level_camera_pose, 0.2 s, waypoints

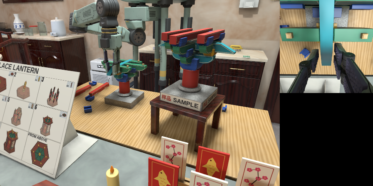R -125 230 806, -1 100 0, 90 1 -43, 30. Base. Camera 421, -1 39 92, 100 2 0
R469557452499600500590501457030 B500500500

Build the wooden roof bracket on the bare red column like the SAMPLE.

hold
